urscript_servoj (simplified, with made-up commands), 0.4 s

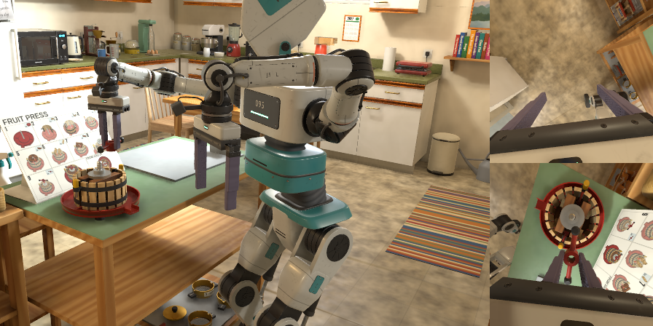R joints 94 47 -78 79 -90 106 -10, 527 -319 184, -1 -1 -100, 67 -74 0, 35. L joints -39 136 39 82 125 -86 21, 493 356 243, 0 0 -100, 0 -100 0, 128. Torso joints 315. Base. Camera 962 1222 630, -51 -81 -30, -85 52 4
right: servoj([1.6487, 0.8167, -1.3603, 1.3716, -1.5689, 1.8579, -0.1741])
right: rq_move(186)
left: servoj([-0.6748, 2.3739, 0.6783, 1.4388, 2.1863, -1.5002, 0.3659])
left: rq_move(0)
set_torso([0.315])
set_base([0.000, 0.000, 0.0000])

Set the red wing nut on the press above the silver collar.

right: servoj([1.6866, 0.5502, -1.4229, 1.0781, -1.5784, 1.8092, -0.2685])
right: rq_move(255)
left: servoj([-0.6741, 2.3716, 0.6775, 1.4451, 2.1844, -1.4955, 0.3690])
set_torso([0.319])
set_base([0.000, 0.000, -0.0003])
